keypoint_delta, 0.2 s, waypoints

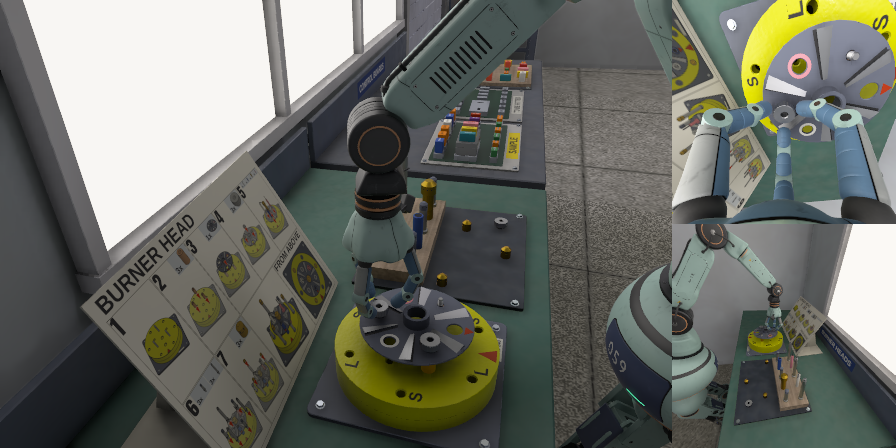R 38 474 579, 0 100 0, 48 0 -87, 33, tips 0 -24 146, 21 12 146, -21 12 146. Base. Camera 1448, -3 51 86, 100 5 0

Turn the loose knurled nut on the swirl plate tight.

R501504500475500484521500516t500501500i499499500m501499500 B500500500
